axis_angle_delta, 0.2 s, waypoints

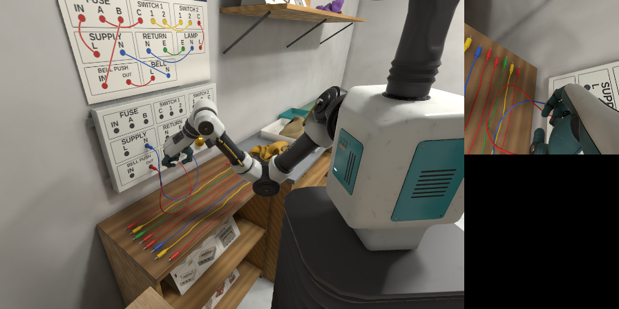R 479 -324 993, 7 -37 -93, 93 37 -8, 10, tips 17 29 106, 17 64 108, 6 43 74, -10 40 66, -21 39 60. Base. Camera 320 383 1404, -4 -88 -47, -100 4 0

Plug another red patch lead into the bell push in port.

position: 0.8 3.4 -1.6; rotation: 0.69 -0.15 -0.71 14.8; gripper: 1.0; thumb: 0.0 0.0 0.0; index: 0.0 0.0 0.0; middle: 0.0 0.1 0.0; ring: 0.0 0.0 0.0; little: 0.0 0.0 0.0
